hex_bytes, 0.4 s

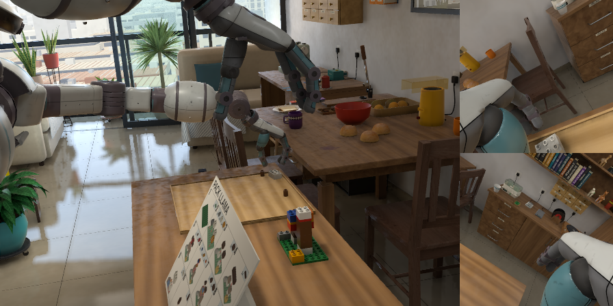R 41 184 828, 0 100 0, 98 0 21, 119, tips 21 -14 152, 30 130 154, 6 130 155. L 113 610 1805, 0 100 -1, -93 -1 -36, 46, tips 21 -25 153, 34 -91 154, 9 -92 155. Base. Camera 684, -2 30 95, 100 7 0

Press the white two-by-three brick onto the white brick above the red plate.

8008008008008008000008008008008008008008008008007CA7EB8608048087F49B6800800800800800800800800800800800800
